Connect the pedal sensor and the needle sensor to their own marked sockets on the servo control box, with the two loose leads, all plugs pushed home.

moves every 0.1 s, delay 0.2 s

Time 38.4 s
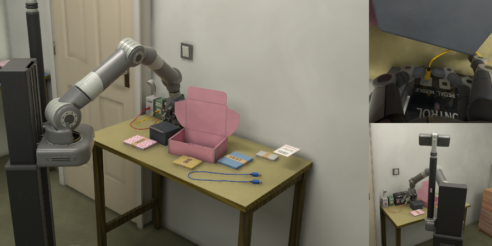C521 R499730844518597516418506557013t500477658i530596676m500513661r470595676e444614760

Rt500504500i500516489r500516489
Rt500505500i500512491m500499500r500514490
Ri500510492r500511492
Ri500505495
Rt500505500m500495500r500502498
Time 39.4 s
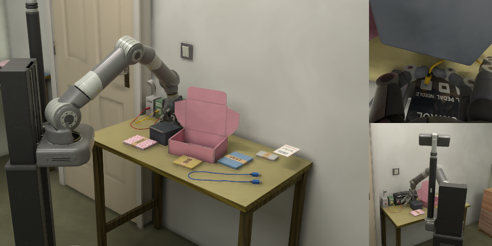C521 R498731843520597517418506557009t500482658i530621660m500515660r470621660e443611758

R503500503t500504499m500495500
R505499505t500499499m500498500
R507499508t500502498i500502498m500496498
R508499509t500504498i500499501m500493496r500499501
R509499510t500506497i500495504m500490494r500495504
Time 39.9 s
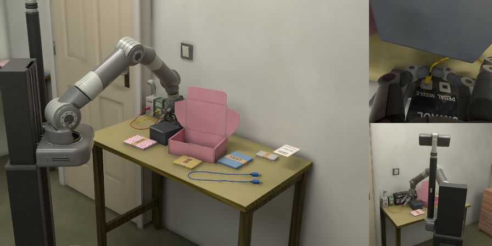C521 R499731843519597517418506558003t500485658i530622660m500511661r470621660e444612759

R509499510i500492506r500492507
R508499509i500491507r500491507
R508497510i500492506r500492506
R508497511i500492505r500494504
R508497510i500496503
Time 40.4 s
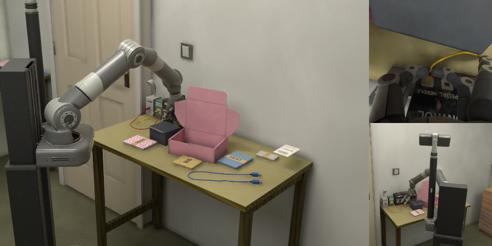C521 R501731846519597517419506558001t500486656i530613666m500510659r470613667e445615761

R508497510
Ri500496502r500497502
Ri500499500r500495503
R506497509
R503497505
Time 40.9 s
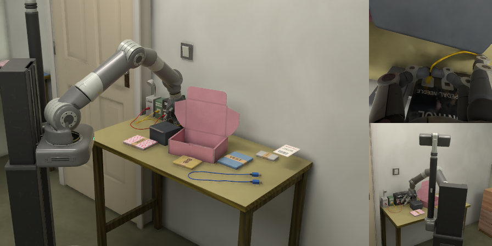C521 R502731846519597517419506558001t500486656i530605672m500510659r470608670e445615761

R500497501
R498498499r500498501
R497498498
hold
R498499498r500498501
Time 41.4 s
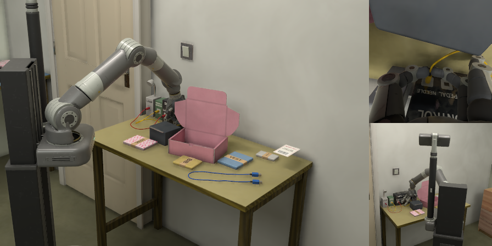C521 R501731846520596518418506558001t500486657i530602674m500510660r470603673e444614760

hold
hold
R497493498t500504498i500510494m500493496r500500499
R495486498t500496501i500508495m500503498r500509494
R493475498500501500500t500487501i500515490m500515499r500520486
R492466499500502501500t500482500i500518486m500521500r500520486
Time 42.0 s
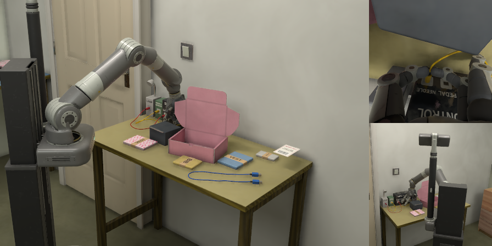C521 R501730845519597517418506557002t500485658i530604673m500510661r470601674e444613760

R494463497498505503500r500515489
R498459495497507505500m500510501r500509493
R501458492497508507500i500505496
R504462489497508507500i500505496
R509471488498506505500
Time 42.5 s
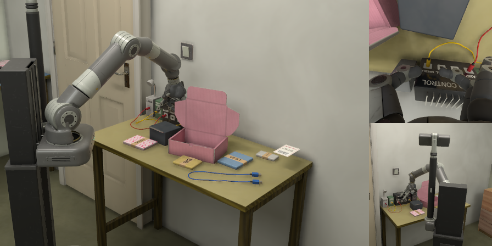C521 R497710844516598513423504564038t500468658i530621661m500529660r470624657e439605756

R511481489498504503500
R508491493
R503498498500501501500i500502498
hold
hold
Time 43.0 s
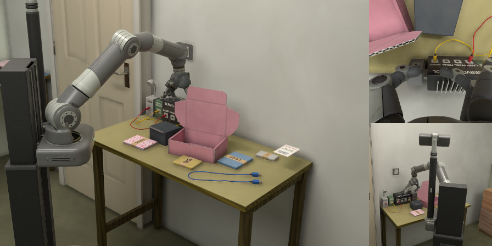C521 R501698838510599510428500570040t500467658i530623659m500530660r470625657e439604754

hold
Rt500494507i500503497m500508507
Rt500478517m500526517
Rt500459520m500547519
Rt500449513m500551511
Rt500460503
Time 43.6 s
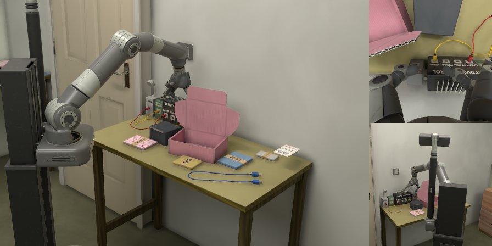C521 R501698839510599510429500570066t500456669i530622659m500545672r470625657e440604754

Rm500517498
Rt500490497
hold
R500498499t500502499i500502498m500496500
R499489500t500511500m500488500
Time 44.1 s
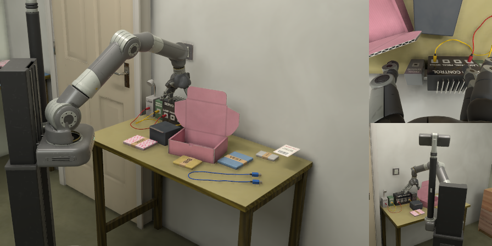C521 R501698839510599510429500570152t500409676i530622659m500590678r470625657e440604754

R498478500
R497464500t500510499i500503497m500490499
R496451499t500508499m500490499
R496443496499500500500t500507500m500489500
R497438492499501500500t500507500m500488500
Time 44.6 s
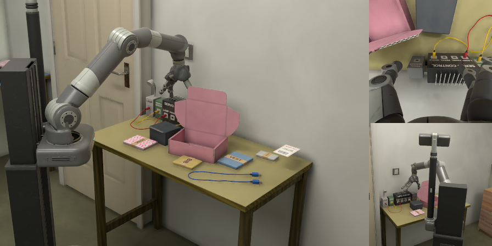C521 R500686838510599510429500570133t500420676i530621660m500576678r470625657e437601753

R499438486499508501500t500507500m500488500
R502441477499516501500t500507500m500488500
R510451465499524502500t500507499m500488500
R516463453498531503500t500508499m500488500
R524478446498537503500t500509500m500488500
